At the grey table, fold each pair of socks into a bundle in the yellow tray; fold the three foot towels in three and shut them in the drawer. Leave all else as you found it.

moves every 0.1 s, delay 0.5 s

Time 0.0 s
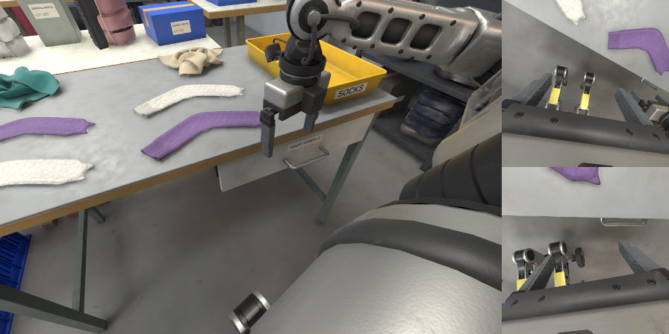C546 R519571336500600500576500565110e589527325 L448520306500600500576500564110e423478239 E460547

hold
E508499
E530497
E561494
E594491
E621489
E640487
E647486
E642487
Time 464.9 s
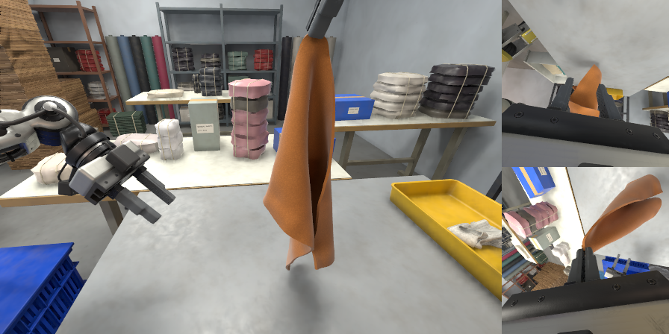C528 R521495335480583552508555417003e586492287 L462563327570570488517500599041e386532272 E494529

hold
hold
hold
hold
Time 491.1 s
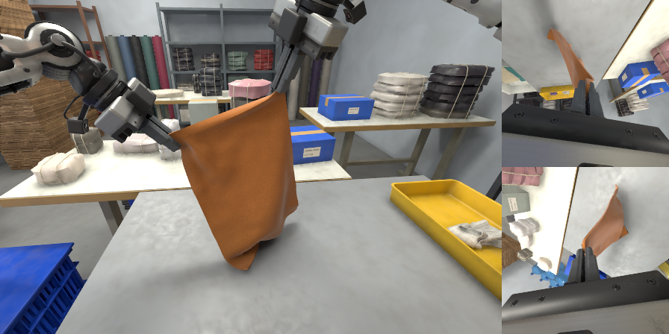C528 R513516360470590533556544430003e577500297 L463541353558577527496470595003e394517278 E494529

R499494521497514506500 L492469521504496507500
R500496518498512505500 L493475517504496506500
R500497512499509504500 L494482512504497504500
R502498507 L497490506
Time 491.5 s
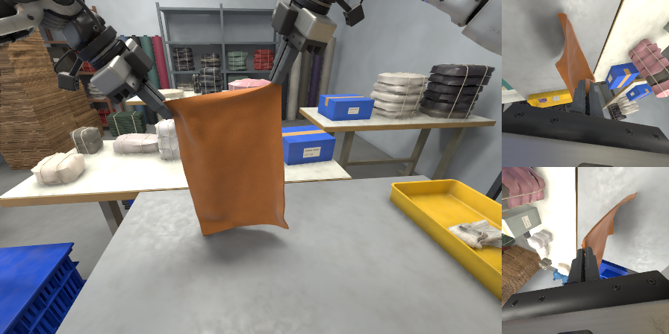C528 R512513370467588535531545417003e568499300 L458526364545582537493462592003e405506282 E494529

R502500503500502500500 L498497502501500501500
L498500501
hold
R503500500
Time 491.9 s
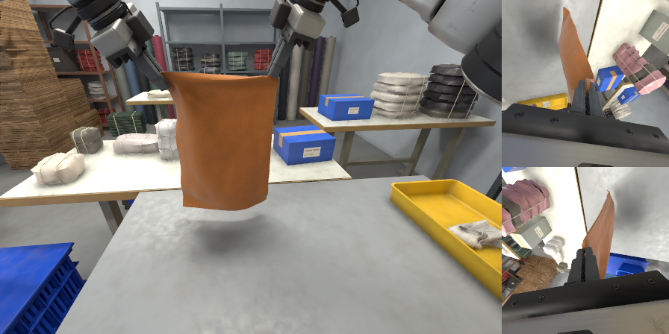C528 R511511377465586537513544411003e559499301 L456515371535583543492457590003e417500285 E494529

E503506
E511524
E521543
E524548
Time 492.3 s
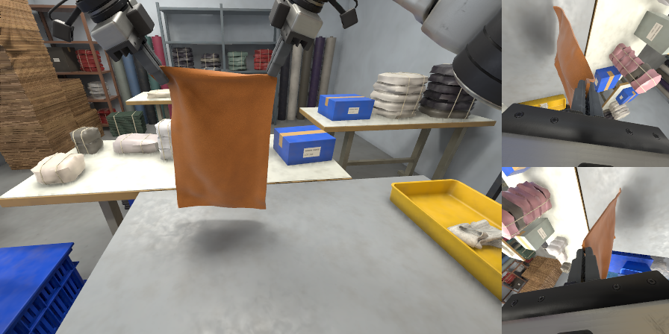C528 R511511378465586538511544411003e558499301 L456514371534583543493456590003e418500285 E494529

E517535
hold
hold
hold
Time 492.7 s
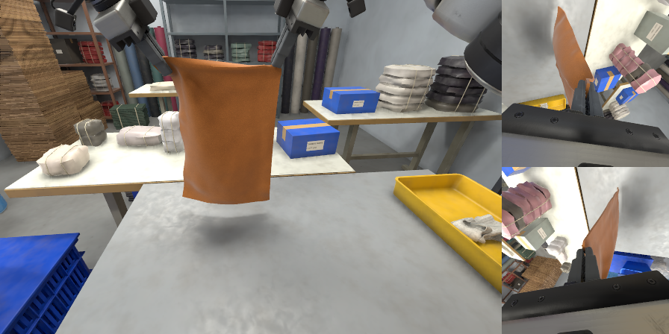C533 R516509377467586539507544410003e561497299 L461512373536583542496456590003e421498289 E497533

hold
hold
hold
hold
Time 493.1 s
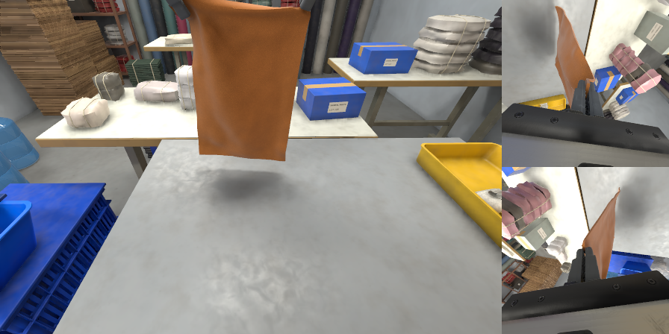C540 R525507377469586541502544410003e565495296 L470510376538583540502456590003e424496294 E500540

hold
hold
hold
hold
